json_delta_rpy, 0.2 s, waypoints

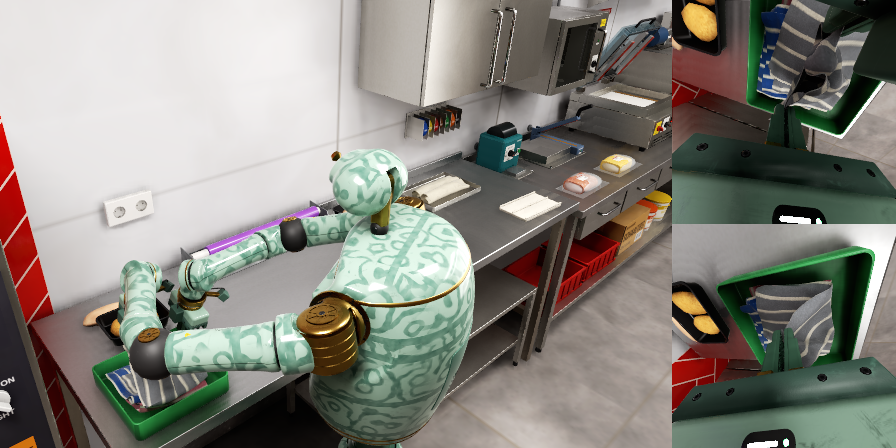R 511 60 149, 29 5 -96, -88 40 -25, 4. L 577 148 179, 26 -2 -97, -88 40 -24, 2. Base. Camera -271 948 1105, 33 -81 -48, -92 -39 3

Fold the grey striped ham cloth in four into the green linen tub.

{"right": {"position": {"x": 8.4, "y": -4.2, "z": -8.5}, "rotation": {"roll": 0.1, "pitch": -0.2, "yaw": 0.8}, "grip": 0.04}, "left": {"position": {"x": 11.7, "y": -5.5, "z": -11.6}, "rotation": {"roll": 0.1, "pitch": -0.3, "yaw": 0.8}, "grip": 0.01}, "base": {"forward": -0.1, "left": 0.0, "turn_left": 0.0}}
